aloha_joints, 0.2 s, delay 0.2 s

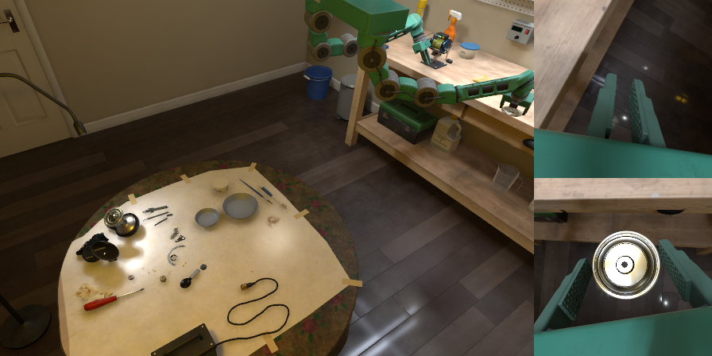R joints 33 34 37 38 66 -107 159, 652 -512 252, 54 28 -80, 45 -89 0, 86. L joints -9 9 70 31 63 -106 162, 613 16 252, 25 -54 -80, -90 -43 0, 18. Torso joints 267. Base. Camera -973 -1437 1133, 29 69 -67, 92 -38 0
[-0.159, 0.161, 1.214, 0.538, 1.101, -1.843, 2.835, 0.17, 0.579, 0.596, 0.645, 0.657, 1.150, -1.871, 2.775, 0.83, 0.267, 0.000, 0.000, 0.000]

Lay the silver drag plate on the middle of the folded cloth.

[-0.159, 0.155, 1.218, 0.540, 1.103, -1.846, 2.837, 0.17, 0.580, 0.586, 0.651, 0.664, 1.151, -1.875, 2.778, 0.75, 0.267, 0.091, 0.016, 0.223]
